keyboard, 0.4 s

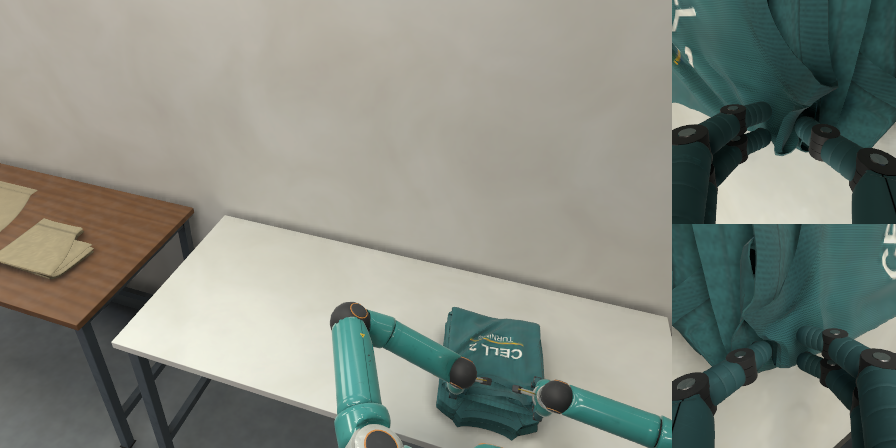R 565 1227 871, 16 82 55, 23 -57 79, 19, tips 0 -18 145, 12 18 146, -12 17 147. L 354 1223 931, 16 82 55, -23 57 -79, 18, tips 0 17 146, 12 -18 147, -12 -17 147. Base. Camera 1319, 1 60 80, 100 -2 0

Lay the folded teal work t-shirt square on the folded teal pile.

R> f1 w1 x15 thumb 0 6 0 index 0 -5 0 middle 0 -6 0 L> f2 x17 thumb 0 -7 0 index 0 6 0 middle 0 6 0
